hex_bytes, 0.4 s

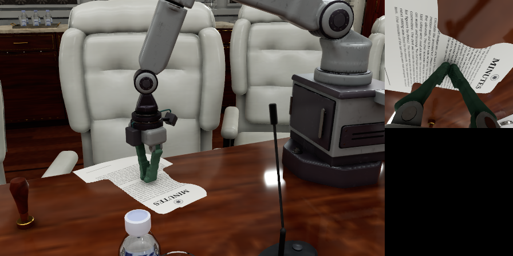R -100 382 753, -1 100 -1, 63 0 -78, 0. Camera 399, 0 34 94, 100 0 0

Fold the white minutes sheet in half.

7FD7FB78F800800800FFC
